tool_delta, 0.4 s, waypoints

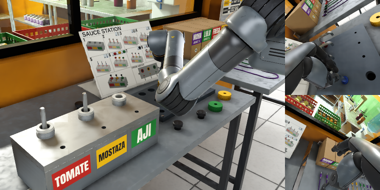R 348 77 1352, 0 100 -1, -49 1 87, 96, tips 17 -13 122, 29 106 123, 6 107 125, -18 107 121. L 118 461 1120, 0 100 -1, -39 -1 -92, 1, tips 17 -37 123, 24 -53 124, 6 -57 124, -13 -40 64. Base. Camera 543, 1 43 90, 100 -3 0

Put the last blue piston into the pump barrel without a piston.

R500500500r500500500 L498511444501500500499t501492498i500503499m500505498r500500495 B500500500
